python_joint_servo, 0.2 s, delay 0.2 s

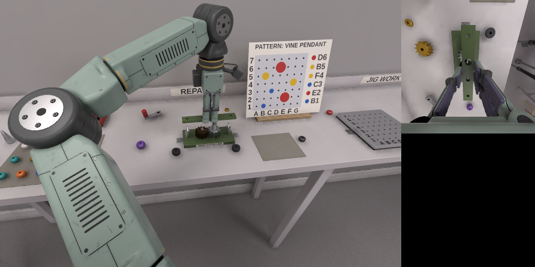R joints -47 109 74 93 69 104 31, 721 -29 107, 0 0 -100, -99 -13 0, 23. Torso joints 557. Camera 241 -1 445, 75 0 -66, -1 -100 0
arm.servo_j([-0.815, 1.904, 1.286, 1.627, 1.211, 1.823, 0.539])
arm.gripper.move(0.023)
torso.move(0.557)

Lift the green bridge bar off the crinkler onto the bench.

arm.servo_j([-0.947, 1.865, 1.246, 1.951, 1.171, 1.751, 0.356])
arm.gripper.move(0.000)
